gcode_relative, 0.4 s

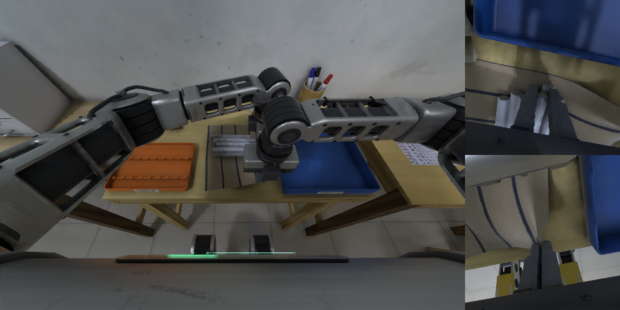R 295 -79 55, 0 2 -100, 0 -100 -2, 2. L 430 -90 32, 0 0 -100, -100 2 0, 16. Base. Head 0 56. Camera 111 0 441, 56 0 -83, 0 -100 0

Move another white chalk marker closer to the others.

T1 G91 G1 X0.0 Y0.0 Z0.0 A0.0 B0.0 C0.0 S3.3
T2 G91 G1 X0.0 Y0.0 Z0.0 A0.0 B0.0 C0.0 S30.6
